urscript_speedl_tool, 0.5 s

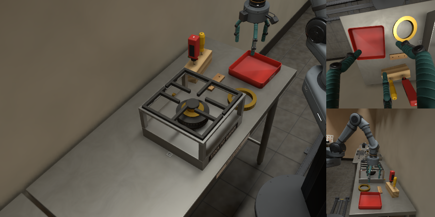R 327 887 1221, 0 100 0, -7 0 -100, 116. Base. Camera 1087, -5 72 69, 100 7 0

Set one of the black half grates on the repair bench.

speedl(in_tool([-0.180, 0.225, -0.048, 0.00, -0.01, 1.06]), a=5)
rq_move(156)
set_base([0.000, 0.001, 0.000])
